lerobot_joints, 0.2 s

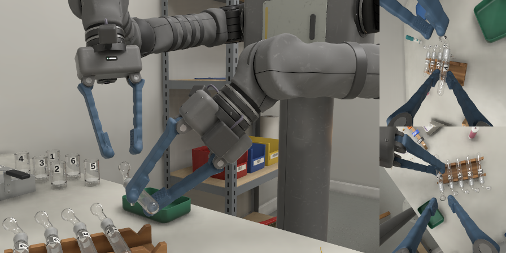R joints 79 11 -71 59 -132 103 -53, 671 -8 148, 6 25 -97, 91 -41 -6, 28. L joints 62 34 -68 83 -126 53 -91, 710 87 96, 50 -51 -70, -66 30 -69, 16. Camera 1039 463 267, -74 -65 -14, -66 75 -1
{"right_j1.pos": 78.5, "right_j2.pos": 11.0, "right_j3.pos": -71.3, "right_j4.pos": 58.5, "right_j5.pos": -132.2, "right_j6.pos": 102.8, "right_j7.pos": -52.6, "right_grip.pos": 23, "left_j1.pos": 61.6, "left_j2.pos": 34.4, "left_j3.pos": -68.5, "left_j4.pos": 83.0, "left_j5.pos": -125.7, "left_j6.pos": 53.1, "left_j7.pos": -91.4, "left_grip.pos": 13}

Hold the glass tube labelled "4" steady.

{"right_j1.pos": 76.8, "right_j2.pos": 9.4, "right_j3.pos": -71.6, "right_j4.pos": 56.0, "right_j5.pos": -132.3, "right_j6.pos": 100.8, "right_j7.pos": -52.3, "right_grip.pos": 23, "left_j1.pos": 61.6, "left_j2.pos": 34.4, "left_j3.pos": -68.5, "left_j4.pos": 83.0, "left_j5.pos": -125.7, "left_j6.pos": 53.1, "left_j7.pos": -91.4, "left_grip.pos": 0}
